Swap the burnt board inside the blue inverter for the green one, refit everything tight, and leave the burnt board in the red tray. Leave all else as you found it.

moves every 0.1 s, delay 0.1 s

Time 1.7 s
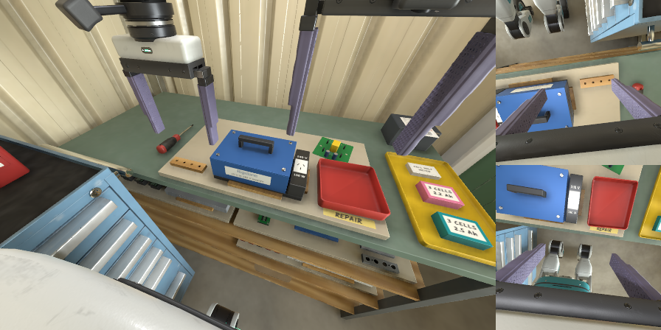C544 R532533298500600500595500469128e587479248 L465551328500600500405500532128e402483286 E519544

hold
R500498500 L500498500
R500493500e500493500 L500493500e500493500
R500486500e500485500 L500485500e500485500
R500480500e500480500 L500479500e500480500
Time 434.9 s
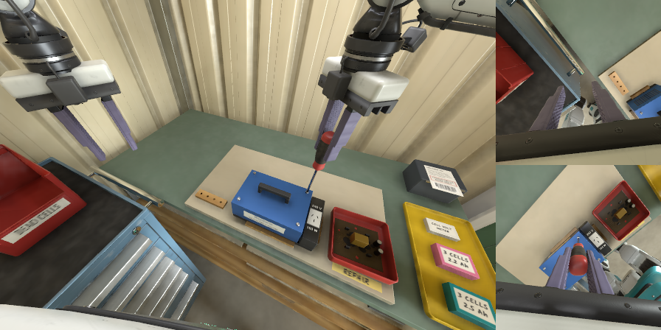C545 R543561321500600500513500401028e601506275 L424562323500600500582500557054e375519273 E508545

R500504500499559500500e499491496
R500504499500559500500e499491495
R500504499500559500500e499491495
R499504500500559500500e498490495
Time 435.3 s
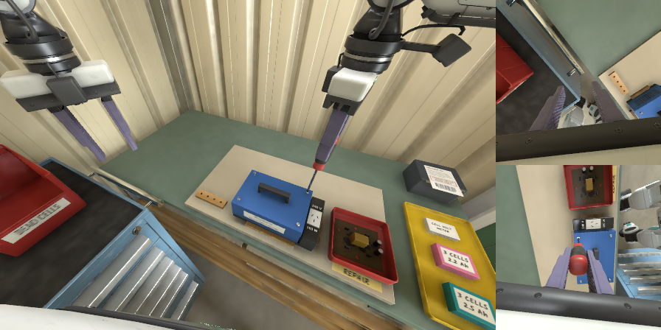C545 R543561321500600501431500428028e600501273 L424562323500600500582500557054e375519273 E508545

R499504500500559500500e496489495
R499504500500559500500e496489495
R499504500500559501500e496489495
R499504501500559501500e495488495
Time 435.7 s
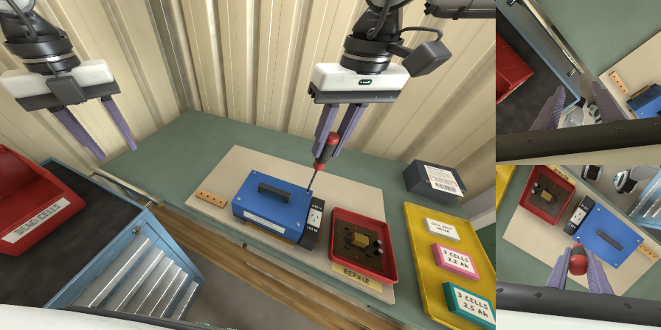C545 R543561321500600501400500508028e598496271 L424562323500600500582500557054e375519273 E508545

R499504501500559500500e494488495
R499504501500559500500e493488495
R500504501500560500500e492488494
R500504501500560500500e491487494
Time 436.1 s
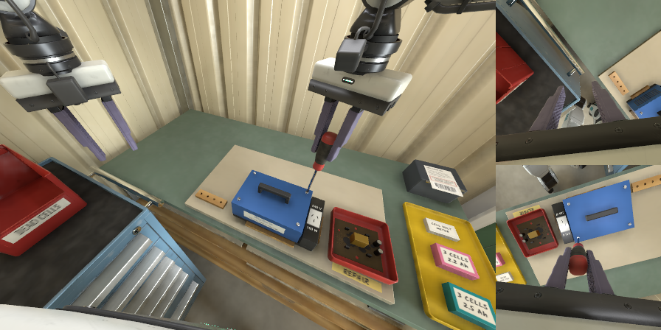C545 R542561321501600500444500583028e596490268 L424562323500600500582500557054e375519273 E508545

R500504501500559500500e490487494
R500504501500559500500e489486493
R500504501500559500500
R500503501500554500500
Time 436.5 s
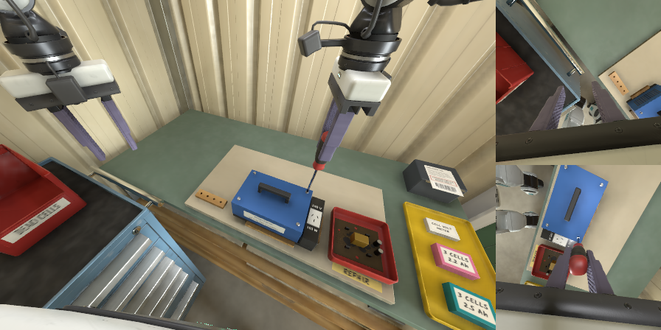C545 R542561322500600500529500596028e591484265 L424562323500600500582500557054e375519273 E508545

R500499500500531500500
R500494500500502500500
R500493500500473500500
R500497499500453500500
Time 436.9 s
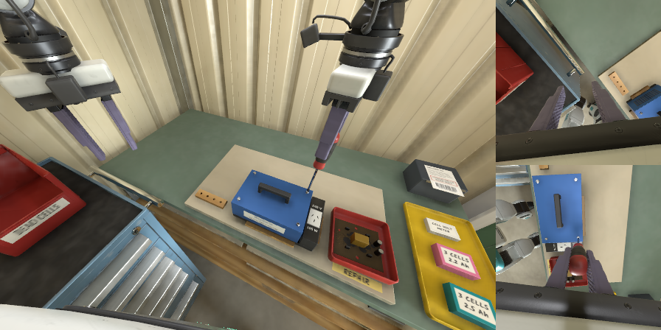C545 R542559322501600500554500584028e588481263 L424562323500600500582500557054e375519273 E508545

R500500500500445500500
R500500500500443500500
R500500500500443500500
R500500499500443500500e508511505
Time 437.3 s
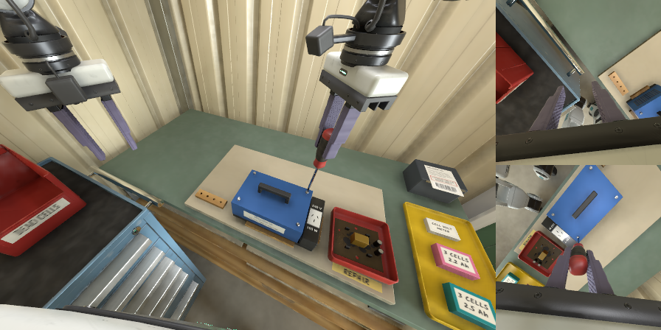C545 R542559321500600500474500596028e593487266 L424562323500600500582500557054e375519273 E508545

R501500499500443500500
R501500499500443500500
R501500500500443500500
R500500500500443500500
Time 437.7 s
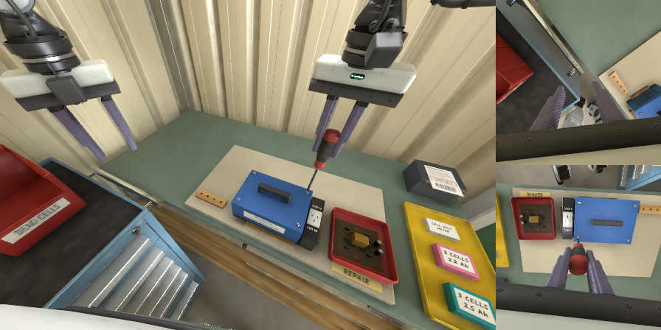C545 R543559321500600501405500531028e598494270 L424562323500600500582500557054e375519273 E508545

R500500500500443500500e504510505
R501500500500443500500
R501499500500443500500
R500500500499442500500
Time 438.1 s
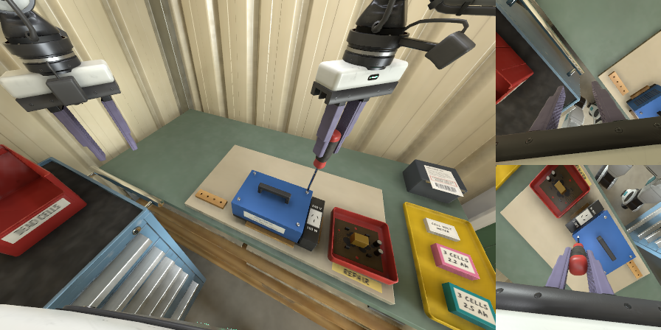C545 R543560321500600501410500456028e599498271 L424562323500600500582500557054e375519273 E508545

R500500500499442500500e501509505
R500500500500443500500
R501500501501443500500
R501500501500443500500
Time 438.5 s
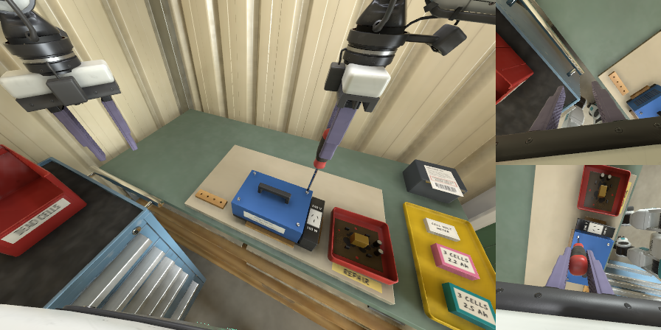C545 R543560321499600500487500401028e601504274 L424562323500600500582500557054e375519273 E508545

R500500501499443500500
R499500500500443500500e499507504
R499500500500443500500
R500500500500447500500
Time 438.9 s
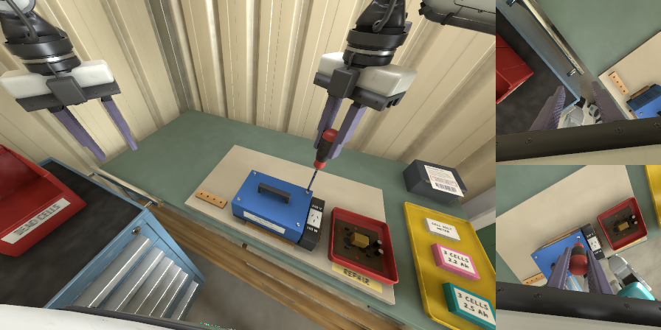C545 R543559321499600500560500420028e601507276 L424562323500600500582500557054e375519272 E508545

R500506501500467499500
R500509500500488499500
R500507499500498500500
hold
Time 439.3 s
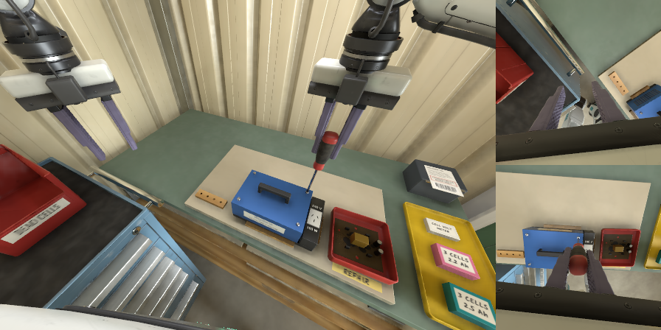C545 R543561322500600500587500450028e601510277 L424562323500600500582500557054e375519273 E508545

hold
hold
R500504500499525500500e500495498
R501505500499550500500e500492496
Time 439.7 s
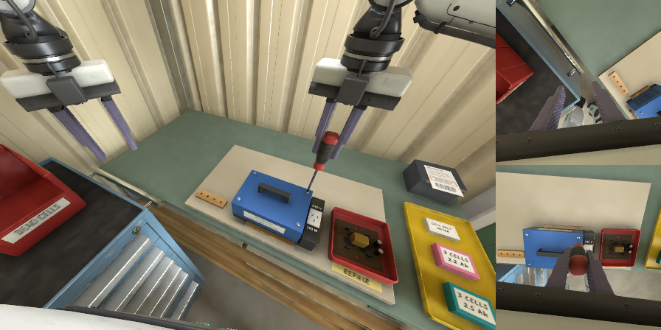C545 R543561322500600500584500446028e601510277 L424562323500600500582500557054e375519273 E508545

R501504499499558500500e500492496
R500504499500559500500e501493496
R500504499500559500500e500492496
R500504499499559500500e500492496
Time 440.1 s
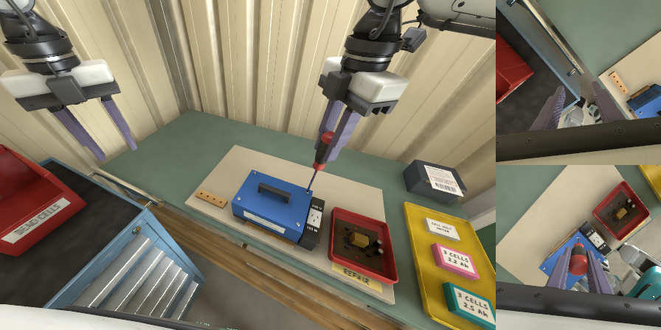C545 R543561321500600500513500401028e601506275 L424562323500600500582500557054e375519273 E508545

R500504500499559500500e499491496
R500504499500559500500e499491495
R499504499500560500500e499491495
R499504500500560500500e498490495
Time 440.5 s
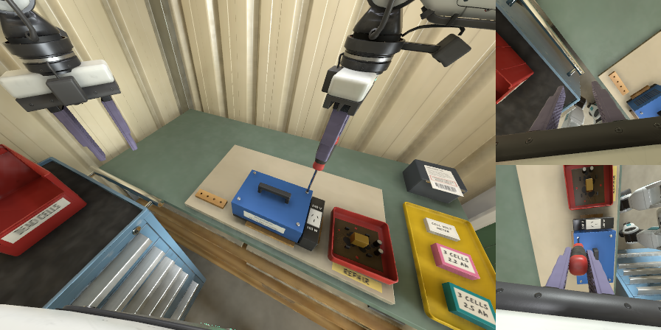C545 R543561321500600501431500428028e600502273 L424562323500600500582500557054e375519273 E508545

R499504500500559500500e498490495
R499504500500559500500e497490495
R499504500500559500500e496489495
R499504501500559500500e496488494
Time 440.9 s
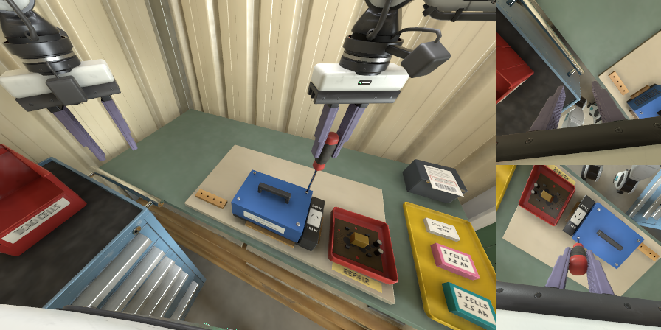C545 R542561321500600501400500509028e599497271 L424562323500600500582500557054e375519273 E508545

R500504501500559500500e495488495
R500504501500559500500e494488494
R500504501500559500500e493488494
R500504501500559500500e492487494
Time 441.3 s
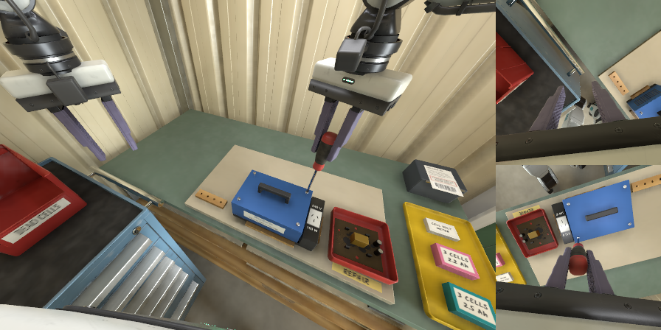C545 R542561321500600500444500583028e596491269 L424562323500600500582500557054e375519273 E508545

R500504501500559500500
R500504501500559500500
R500504501500559500500
R500503501500555500500e487485493
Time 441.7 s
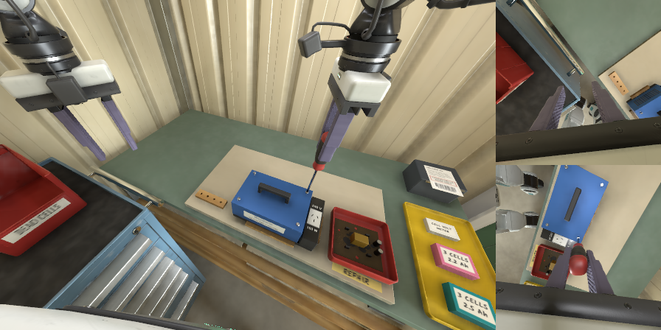C545 R542561322500600500529500596028e592486266 L424562323500600500582500557054e375519273 E508545

R500498500500531500500
R500494500500502500500
R500494500500473500500
R500497500500453500500
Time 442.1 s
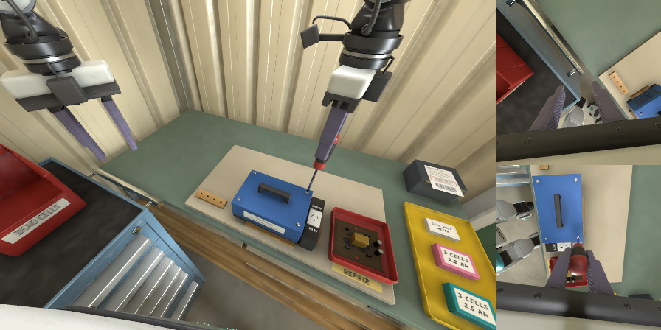C545 R542560322500600500554500584028e589482264 L424562323500600500582500557054e375519273 E508545

R500500500500445500500
R500500499500443500500
R500500499500443500500e508511505
R500500500500443500500
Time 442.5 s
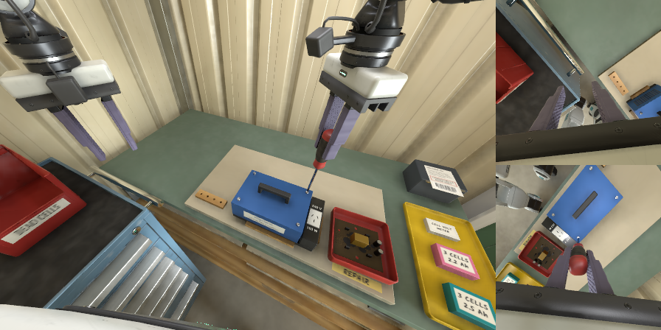C545 R542560321500600500474500596028e594488267 L424562323500600500582500557054e375519273 E508545

R500499500500443500500
R501500499500443500500
R501500499500443500500
R501500500500443500500e504511505
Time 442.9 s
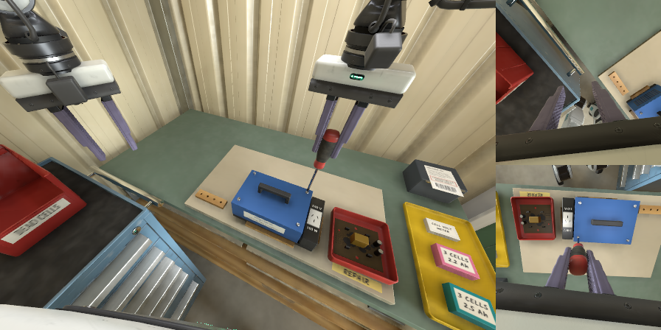C545 R542560321500600500405500531028e598495270 L424562323500600500582500557054e374519273 E508545

R501500500500443500500
R500500500500443500500
R501500500500443500500
R501500500500443500500e502509505
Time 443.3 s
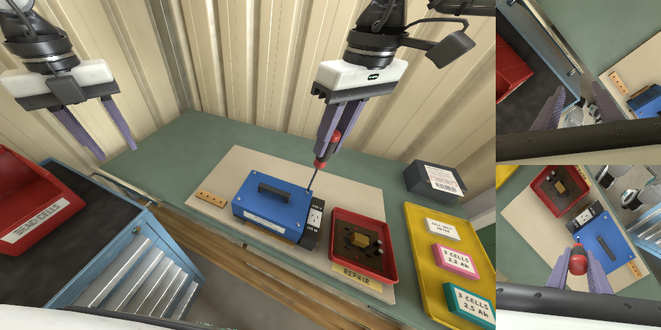C545 R543559321500600500410500456028e599498272 L424562323500600500582500557054e375519273 E508545

R500500501500443500500
R500500501500442500500
R500500501499442500500
R500500500499443500500e500507504
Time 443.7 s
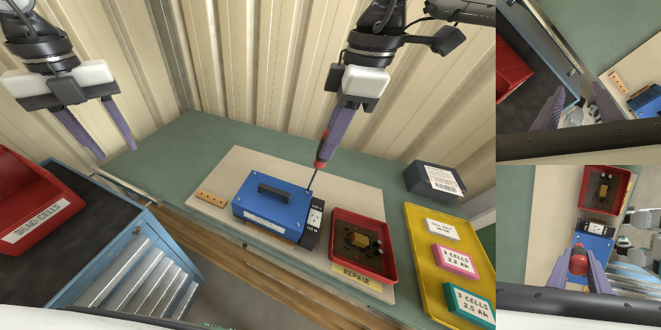C545 R543560321499600500477500403028e601503274 L424562323500600500582500557054e375519273 E508545

R500500500500443500500
R500500500500443500500
R500500501500443500500
R500501501500447500500
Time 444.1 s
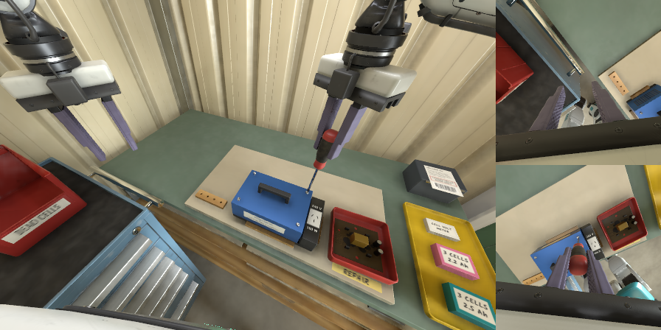C545 R543560321500600499560500420028e601508276 L424562323500600500582500557054e375519273 E508545

R499505500500467500500
R499509499500492499500
R500506500500523499500e501496497
R501504499500547500500e502492495
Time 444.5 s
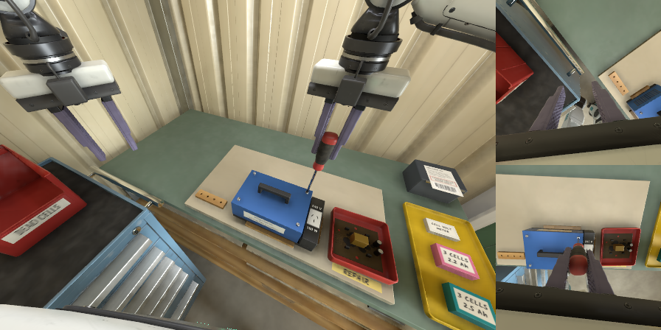C545 R543561322500600500578500437028e601510277 L424562323500600500582500557054e375519273 E508545

R501504499500557500500e502492495
R501504499499559500500e501492495
R501504500499559500500
R500504499500559500500
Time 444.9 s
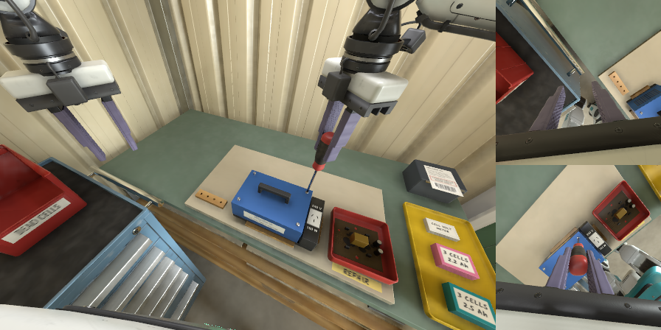C545 R543561322500600500513500401028e601506275 L424562323500600500582500557054e375519273 E508545

R500504499500559500500
R500504499500559500500e499490495
R500504500500560500500e498489495
R499504500500560500500e498490495
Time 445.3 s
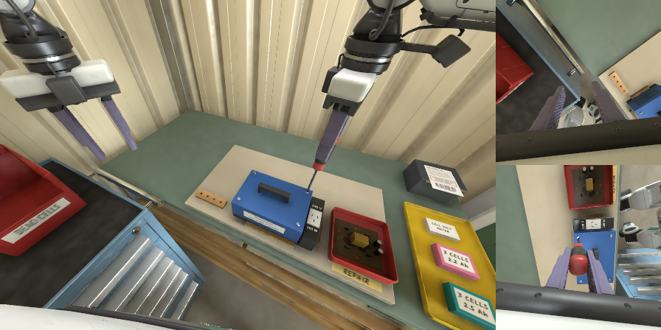C545 R543561321500600500423500436028e600501273 L424562323500600500582500557054e375519273 E508545

R499504500500559500500e497489495
R499504500500559500500e497489495
R499504500500559500500e497489495
R499504500500559500500e496489495
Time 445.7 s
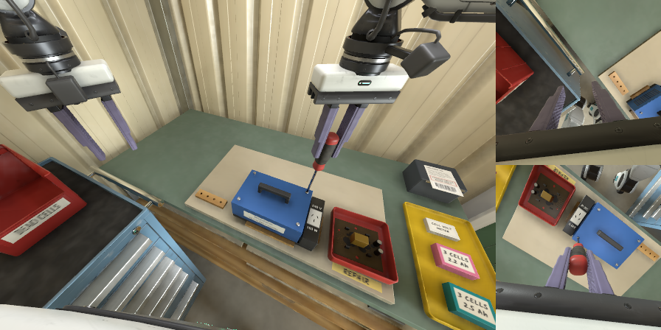C545 R542561321500600500400500509028e599498272 L424562323500600500582500557054e375519273 E508545

R500504501500559500500e495489495
R500504501500559500500e494488494
R500504501500559500500e493487494
R500504501500559500500e492487495
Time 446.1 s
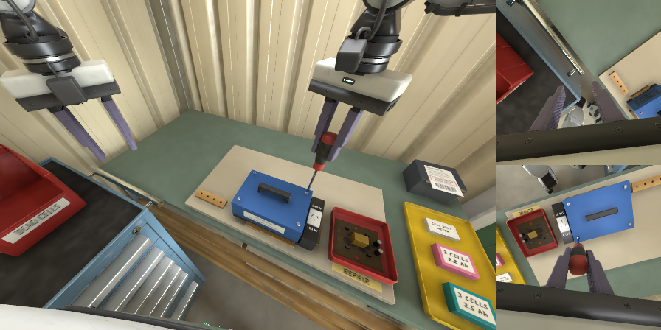C545 R542561321500600500444500583028e597492269 L424562323500600500582500557054e375519273 E508545

R500504501500560500500e491487494
R500504501500560500500
R500504501500559500500
R500504501500555500500e486484493
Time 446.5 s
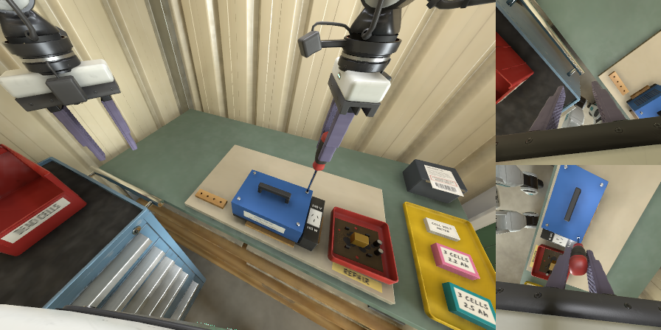C545 R542561322500600500540500592028e592485266 L424562323500600500582500557054e375519273 E508545

R500504500500535500500e488487494
R500504500e495495498
Re499499500
hold
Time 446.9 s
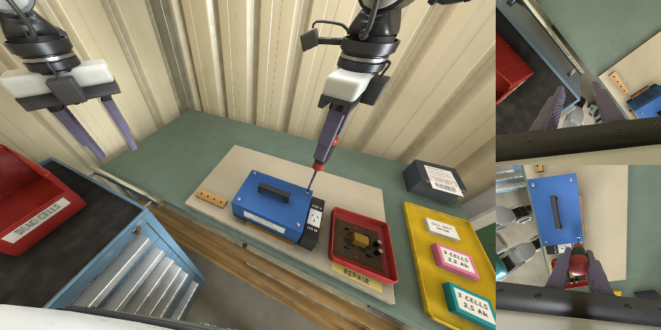C545 R542561322501600500565499576028e589481264 L424562323500600500582500557054e375519273 E508545

R501503500
R501498500499497500500
R500494500499490500500
R500494500500471500500
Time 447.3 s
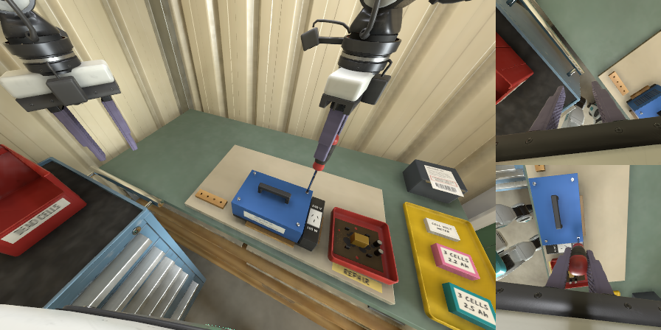C545 R542561321500600500562500579028e589481264 L424562323500600500582500557054e375519272 E508545

R500497499500452500500
R500500499500445500500
R500500500500443500500
R500500500500443500500
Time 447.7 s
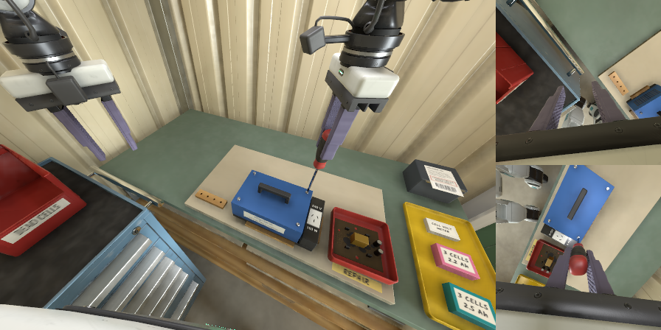C545 R542560321501600500495500600028e592486266 L424562323500600500582500557054e375519273 E508545

R500500500500443500500e508512505
R500500499500443500500
R500500499500443500500
R501500500500443500500
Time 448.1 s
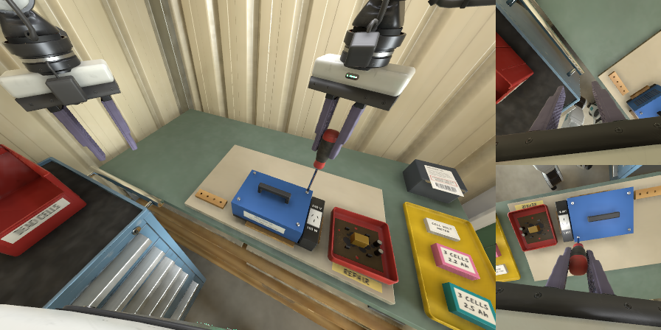C545 R542560321500600501420500560028e596491269 L424562323500600500582500557054e375519273 E508545

R501500500500443500500e505511505
R501500500500443500500
R500500500499443500500
R501500500499443500500
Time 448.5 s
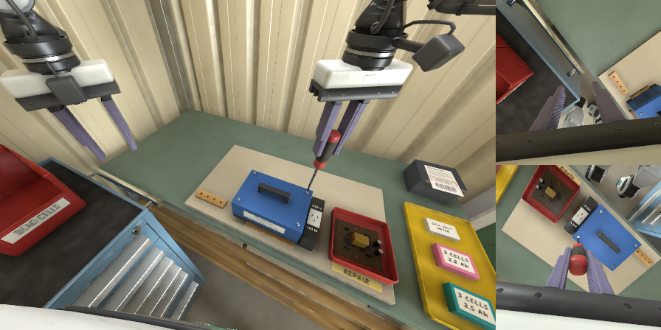C545 R543560321500600501403500477028e599497271 L424562323500600500582500557054e375519273 E508545

R500500500500443500500e503509504
R500500500500443501500
R501499500500443500500
R501500501500443500500
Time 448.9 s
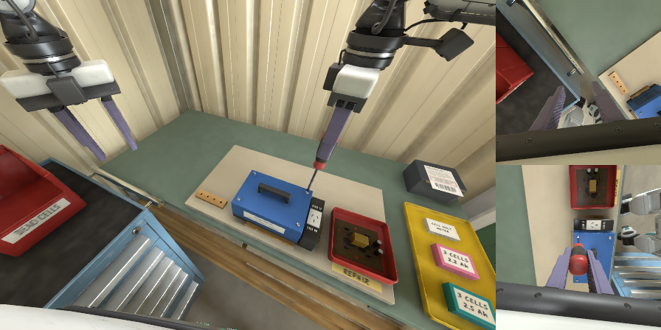C545 R543560321499600500456500410028e600502273 L424562323500600500582500557054e375519273 E508545

R500500501500443500500e500508504
R500500501500443500500
R500500500500442500500
R500500500500442500500
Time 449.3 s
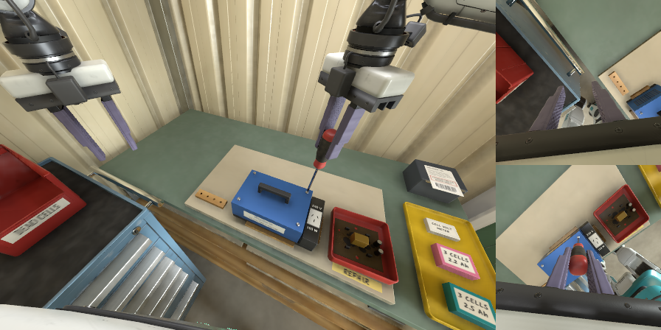C545 R543560321499600500541500409028e601506275 L424562323500600500582500557054e375519273 E508545

R500501501500447499500e498505504
R499505501500467499500
R499509500500493500500
R500507499500523500500
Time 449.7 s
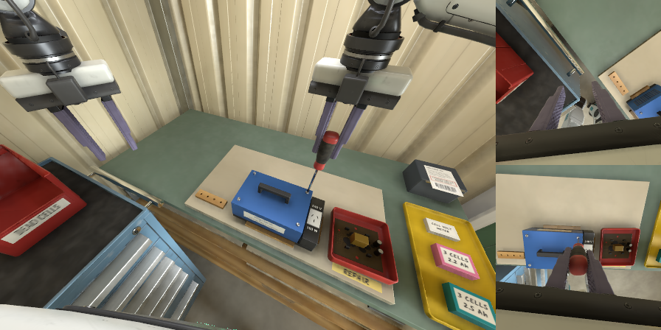C545 R543561322500600500586500449028e601510277 L424562323500600500582500557054e375519273 E508545

R501505499500547500500
R501504500499557500500
R501504500499559500500e500492496
R500504499500559500500e500489494
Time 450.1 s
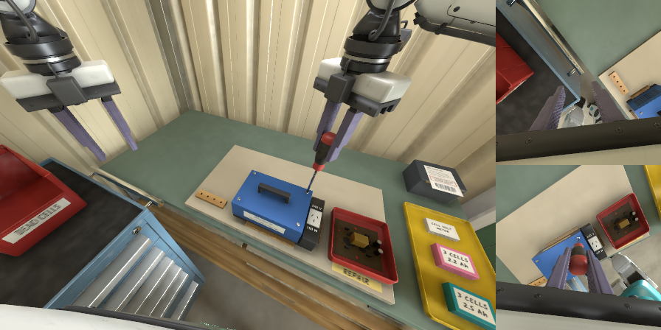C545 R543562322500600500534500406028e601509276 L424562323500600500582500557054e375519273 E508545

R500504499500559500500e500490495
R500504499500559500500e499491496
R500504499500559500500e499491496
R499504500500559500500e498491496
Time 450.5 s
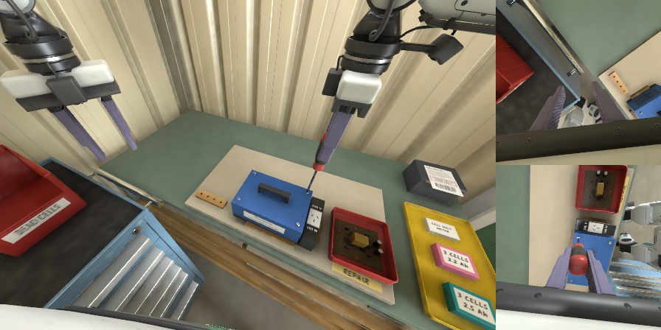C545 R543562321500600500448500414028e601504274 L424562323500600500582500557054e375519273 E508545

R499504500500559500500e497490496
R499504500500559500500e497489495
R499504500500559500500e497489495
R499504500500559500500e496489495
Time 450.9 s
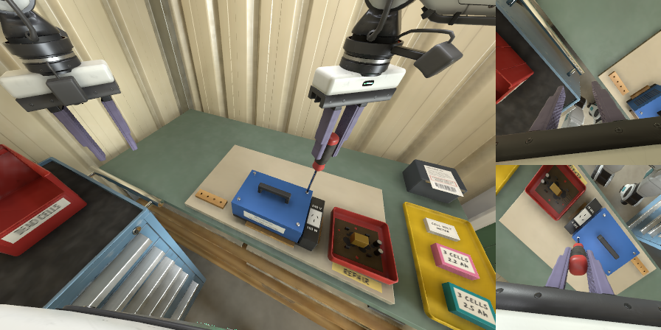C545 R543562321500600500401500486028e599499272 L424562323500600500582500557054e375519273 E508545

R499504500500559500500e496489495
R499504501500559500500e495489495
R500504501500559500500e494488495
R500504501500559500500e494488494
